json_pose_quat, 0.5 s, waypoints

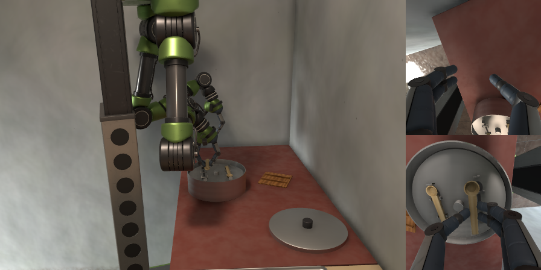R 210 -56 917, 1 0 -100, -97 25 -1, 10, tips 0 -13 145, 12 14 146, -12 13 146. L 313 249 964, -14 11 -98, 81 -56 -18, 58, tips 0 38 145, 12 -37 147, -12 -37 147. Base. Camera -135 -1310 1448, 24 92 -30, 96 -26 -3
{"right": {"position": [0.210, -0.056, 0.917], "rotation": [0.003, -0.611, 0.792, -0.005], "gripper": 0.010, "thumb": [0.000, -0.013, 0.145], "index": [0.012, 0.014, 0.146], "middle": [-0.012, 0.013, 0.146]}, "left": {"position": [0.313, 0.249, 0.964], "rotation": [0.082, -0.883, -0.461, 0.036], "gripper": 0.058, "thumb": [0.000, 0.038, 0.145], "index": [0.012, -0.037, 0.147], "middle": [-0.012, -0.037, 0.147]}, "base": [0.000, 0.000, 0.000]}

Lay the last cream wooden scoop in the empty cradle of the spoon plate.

{"right": {"position": [0.195, -0.054, 0.916], "rotation": [0.003, -0.633, 0.775, -0.001], "gripper": 0.000, "thumb": [0.000, -0.005, 0.142], "index": [0.012, 0.007, 0.143], "middle": [-0.012, 0.007, 0.144]}, "left": {"rotation": [0.081, -0.883, -0.460, 0.035], "thumb": [0.000, 0.039, 0.145]}}
